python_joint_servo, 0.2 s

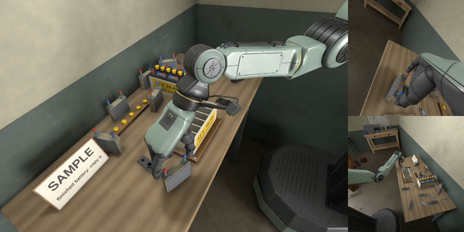R joints -49 39 63 13 -67 -21, 515 594 102, 0 0 -100, 36 93 0, 58, tips 20 4 149, 20 108 150, 8 52 89, -14 49 80. Torso joints 678. Base. Camera 341 803 539, 42 -58 -70, -85 -51 -9
arm.servo_j([-0.855, 0.673, 1.105, 0.229, -1.173, -0.374])
arm.gripper.move(0.058)
arm.move_thumb(0.020, 0.004, 0.149)
arm.move_index(0.020, 0.108, 0.150)
arm.move_middle(0.008, 0.052, 0.089)
arm.move_ring(-0.014, 0.049, 0.080)
torso.move(0.678)
base.move(0.000, 0.000, 0.000)

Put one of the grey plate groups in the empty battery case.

arm.servo_j([-0.856, 0.673, 1.100, 0.229, -1.166, -0.375])
arm.move_thumb(0.020, 0.003, 0.149)
arm.move_index(0.020, 0.109, 0.150)
arm.move_ring(-0.013, 0.049, 0.079)
